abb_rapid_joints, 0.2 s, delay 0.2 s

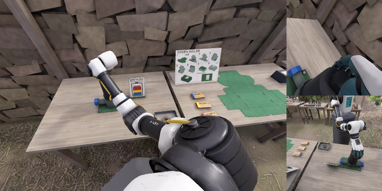R joints 41 7 82 2 -86 7, 625 -296 246, 1 0 -100, 99 -15 0, 77, tips 9 4 125, 26 94 125, 4 96 125, -13 90 121, -27 91 109. Torso joints 416. Head -45 47. Camera 52 -60 737, 47 -48 -74, -71 -70 0
MoveAbsJ [41.2,7.1,81.9,1.9,-85.6,6.6], vmax, fine, tool0;
g_MoveTo 76.8;
Set_thumb [9.3,3.7,124.8];
Set_index [25.7,94.5,125.4];
Set_middle [4.3,96.4,125.3];
Set_ring [-13.4,90.3,121.2];
Set_little [-27.1,90.7,108.6];
Set_torso [415.5];
Set_head [-45.3,47.3];

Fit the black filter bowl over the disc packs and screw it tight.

MoveAbsJ [41.6,6.8,82.1,0.9,-86.4,7.6], vmax, fine, tool0;
g_MoveTo 96.0;
Set_thumb [13.7,-11.6,122.9];
Set_index [22.4,106.0,123.7];
Set_middle [4.2,106.3,125.5];
Set_ring [-12.9,103.8,121.4];
Set_little [-27.8,103.5,102.7];
Set_head [-45.2,47.3];
